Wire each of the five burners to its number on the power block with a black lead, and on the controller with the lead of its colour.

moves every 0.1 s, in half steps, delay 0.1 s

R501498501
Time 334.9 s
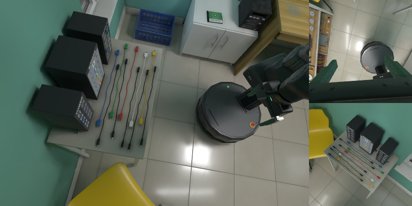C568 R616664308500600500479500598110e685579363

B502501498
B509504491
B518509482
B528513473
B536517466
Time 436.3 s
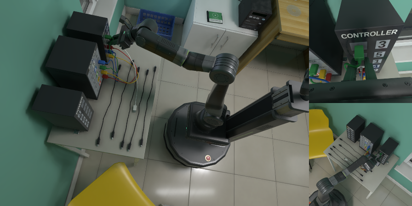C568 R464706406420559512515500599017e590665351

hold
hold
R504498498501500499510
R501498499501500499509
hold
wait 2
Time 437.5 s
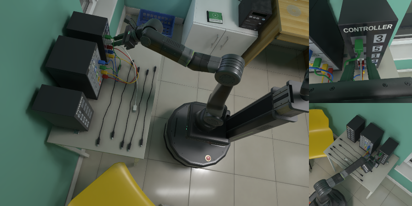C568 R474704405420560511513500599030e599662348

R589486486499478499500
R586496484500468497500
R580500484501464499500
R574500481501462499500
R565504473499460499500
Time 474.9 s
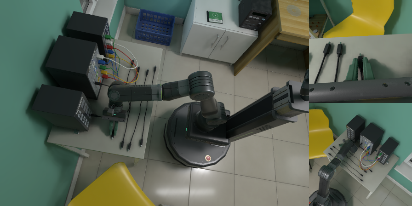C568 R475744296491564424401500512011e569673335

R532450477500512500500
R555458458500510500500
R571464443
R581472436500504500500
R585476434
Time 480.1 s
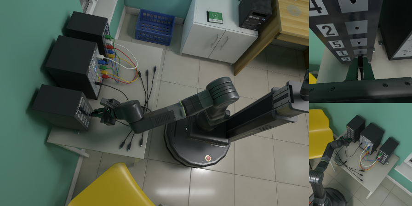C568 R453726317425565512515500599011e585666325

R492498503
R487500502500500503500
R483502504
R480504504502500504500
R476504505
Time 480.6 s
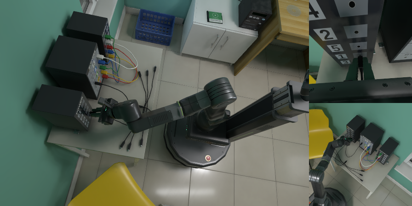C568 R451726317424564512515500599011e583667324

R480504504
hold
hold
hold
R490502502
R496500502499500501500
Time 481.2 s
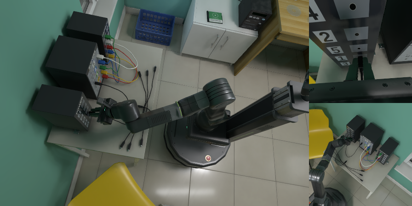C568 R450726317424564512515499599011e582668324

R501498501
R507496501500500500500
R507496501
hold
R507496501
hold
R507496501500500500510
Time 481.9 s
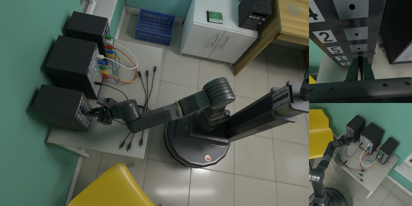C568 R450726317424564512515500599011e583667325

R504496501499500499505
R501496501500500497509
hold
R504498498500500500500
R524488498
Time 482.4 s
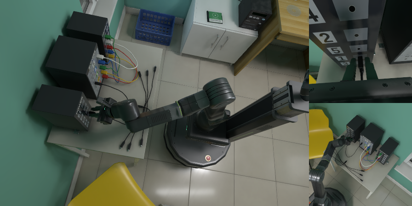C568 R450726317425565511515500599020e583667325

R546476494500500500504
R568470492
R583472490
R597482486
R604494487
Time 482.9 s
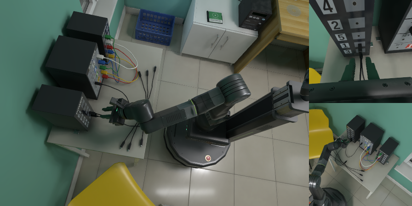C568 R469720315424565511515500599024e600661328

R606498491500502500500
R605500499
R601502514
R596504534
R587506556
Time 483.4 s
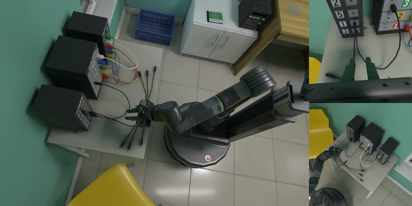C568 R497720317424564512516500599024e625659338

R575510569
R562524571
R549542565501502499500
R529558546
R508568527500502500500
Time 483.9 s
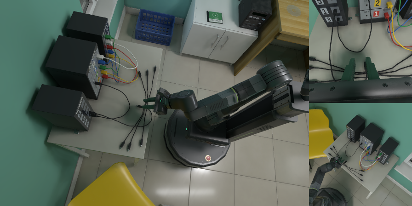C568 R513729333424564513516500599024e640660344

R498562511
R497544503
R497522500
hold
hold
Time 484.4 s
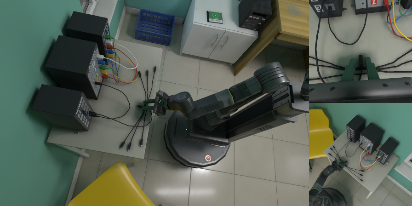C568 R512739335425564513517500599024e636659341

hold
hold
hold
R499500501
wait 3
R487508502500500497500
R478518504
R479526502500500497500
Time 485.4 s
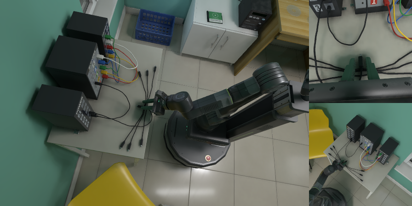C568 R509741336425565513517500599024e632659340

R489528500
R496522502
R500512500
hold
hold
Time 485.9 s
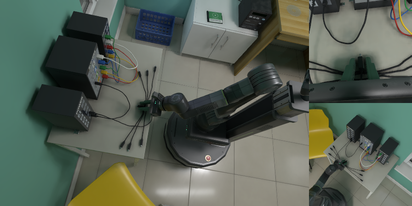C568 R508745336426566513517500599024e627659339

R500500500
R500500500500498500476
hold
hold
hold
hold
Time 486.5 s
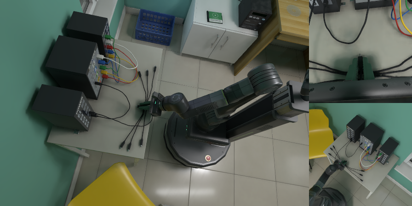C568 R508745336426566512516500599011e628659339

hold
hold
hold
R498478496
R495460493
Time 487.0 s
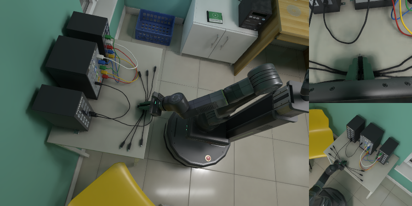C568 R508744335426566512516500599011e628659339

R489458512
R476466541
R465476568
R452486584500500503500
R434492578
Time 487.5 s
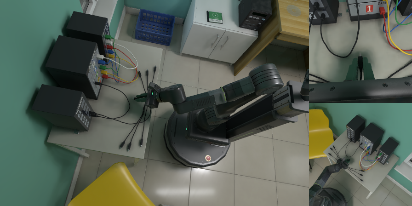C568 R500736348425565511515500599011e626659338

R418496563
R404500542
R401502525501500501500
R406502514
R415500506
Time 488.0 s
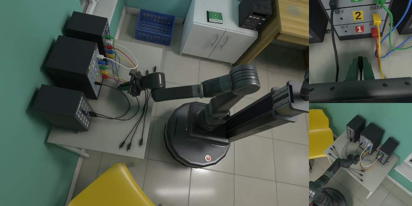C568 R475736358425565512515500599011e602661337

R430498496
R446498485
R463498472
R479498461
R485496469
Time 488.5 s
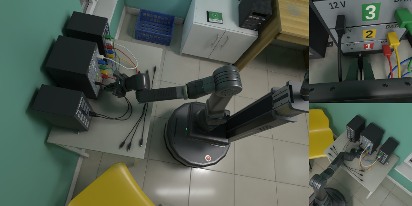C568 R461736353425565512516500599011e590664336

R484498479
R488500492
hold
hold
hold
hold
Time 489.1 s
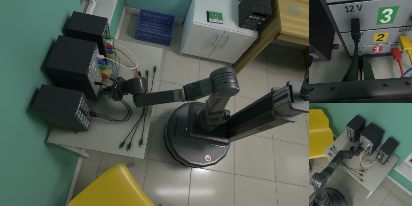C568 R459736350425565512515500599011e588665335

R503498500
hold
R503498500
R503498500
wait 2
R493498502500498503500
R483498504
R479500505502500504500
R480504504500500506500
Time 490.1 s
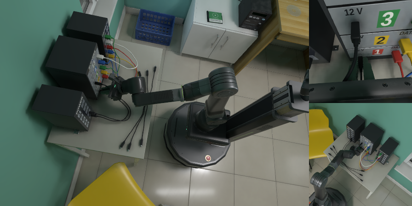C568 R457736351424563512515500599011e586665335

R476504502
R472504504500500503500
R475504504
hold
R480504504500500506500
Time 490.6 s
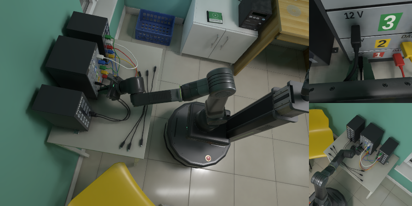C568 R455736351423563511515500599011e585666335

hold
hold
R487502502500500503500
R496500502500500500500
R503498500
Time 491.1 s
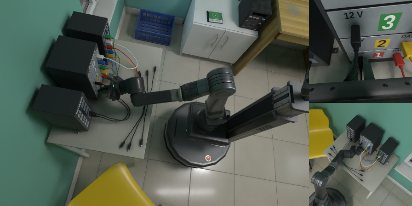C568 R455736351423563511515500599011e585666335

R507496498500500500500
R508496500
hold
hold
R504496501500500497510
R503496500
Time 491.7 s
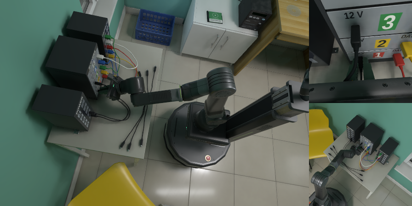C568 R455736351423563511515500599011e585665335

R503498500500500500500
R503498500
hold
R506496500
R522486496
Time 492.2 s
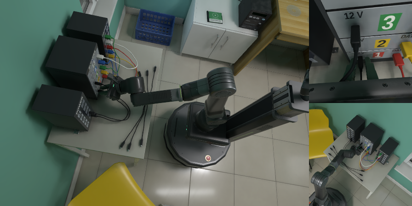C568 R455736351423563511514500599021e586665335

R546474494500500500503
R570470489500494500500
R586472487500484500500
R596482485500474500500
R597494483500466497500
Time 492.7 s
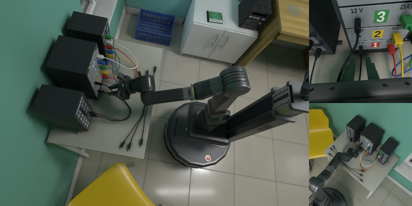C568 R472730348422563505506500600024e606660336

R594500481500464497500
R587502474500462500500
R571502462500462500500
R553502448500462497500
R533502435500462497500
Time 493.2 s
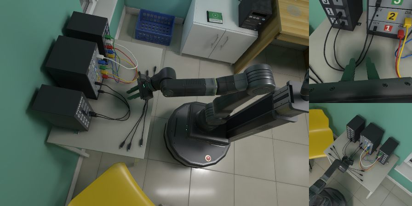C568 R494730340425563479473500596024e624659338

R515504422499462499500
R499506409499460499500
R490508404501460499500
R487508401501462499500
R486506400499462499500
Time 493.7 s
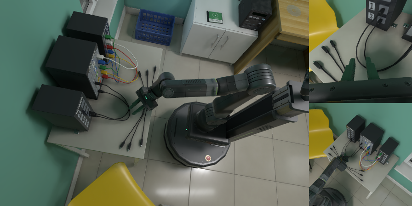C568 R496731317438564455440499580024e618659337

R486508403499462499500
R486510406500462500500
R484516414500464500500
R483522427500466500500
R484526453500474500500
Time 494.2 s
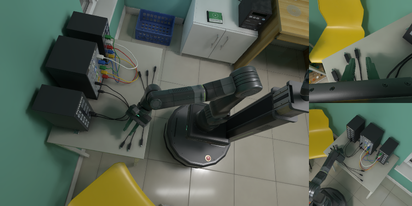C568 R492734293457564436417500555024e602661334

R488524478500484500500
R494514492500492500500
R499504499
hold
hold
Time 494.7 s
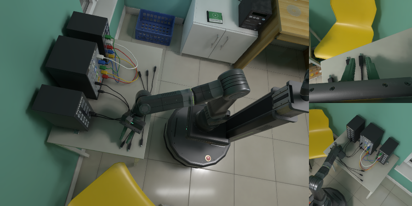C568 R490739287465565432411500546024e596662332

R495508490
R492520482497500500500
R494526483
R497526492500500500500
R498520496
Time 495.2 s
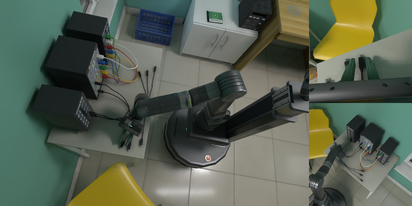C568 R488744284465564432411500546024e592663331

R501512499
hold
hold
R501498501500500500476
hold
hold
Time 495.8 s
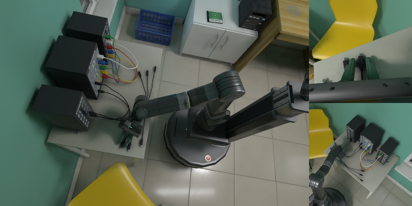C568 R488746284465564432411500546020e592664331

hold
hold
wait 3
R501478499500504500500
R501454493500506500500
R503436473500498500500
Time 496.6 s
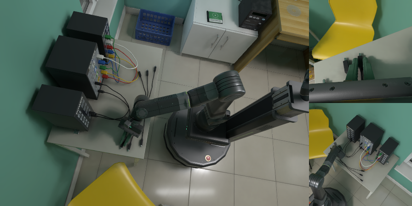C568 R488743284464564432412500548011e594663331

R502432450500488500500
R502434433500478500500
R504438430499474501500
R505448450499482501500
R506456481
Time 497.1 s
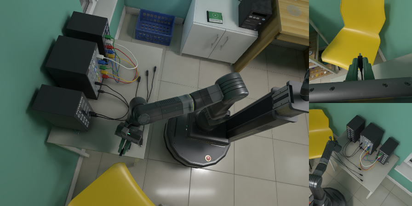C568 R489726269474564428406500534011e593663328

R506470520499510499500
R506482549500524500500
R506486568500532500500
R506486576500536500500
R508488580500536500500
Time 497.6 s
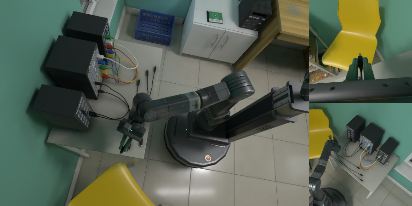C568 R490719279463564433413501549011e604660332

R508488580500536500500
R505488578501536501500
R502488575501538501500
R496490570500538500500
R486492563500536500500
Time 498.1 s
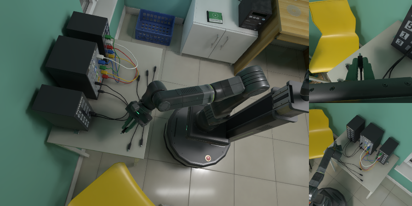C568 R491716300442564450435500576011e617659336

R471494552500536500500
R458496543500536500500
R446496532501536501500
R437496524501538501500
R430498517500538500500
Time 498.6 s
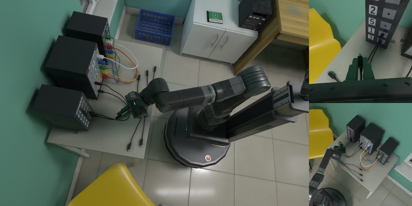C568 R480715312428564472464500593011e611659334

R426500516500536500500
R428500513499536501500
R435500511499536501500
R447500511500536503500
R455502510501534501500
